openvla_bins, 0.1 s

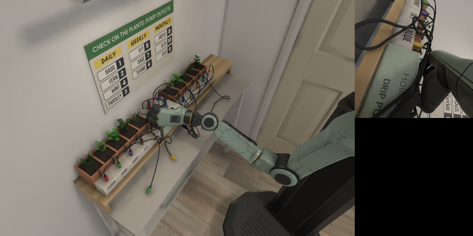R -109 -34 1021, -63 -40 67, -77 22 -59, 0, tips 18 43 128, 25 68 131, 8 54 76, -13 52 67. Base. Camera 884, 0 -70 -72

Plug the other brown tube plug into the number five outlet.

128 126 126 128 128 128 0 127 124 131 127 132 130 128 128 131 128 127 130 128 128 128
